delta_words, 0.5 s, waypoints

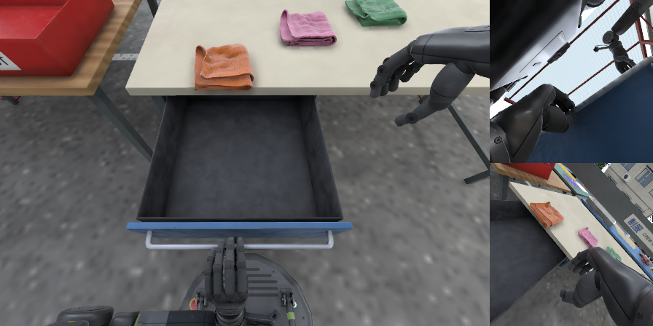R 232 223 224, -3 100 8, -35 -8 93, 43, tips 15 18 124, 21 76 125, 4 76 126, -13 76 122, -28 78 109. L -17 411 34, -1 -23 97, -1 97 23, 0, tips 15 -44 123, 21 -57 125, 4 -56 125, -13 -60 122, -27 -60 109. Base. Head 0 45. Camera 1150, 0 88 47, 100 0 0

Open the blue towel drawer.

R up 1 near 2 tipaway 0 open 1t500500500i500501500m500500500l500499500 L up 1 near 5 tipaway 1 cw 1t506461475i498522489m500509495r501507497l500500500 B499500500
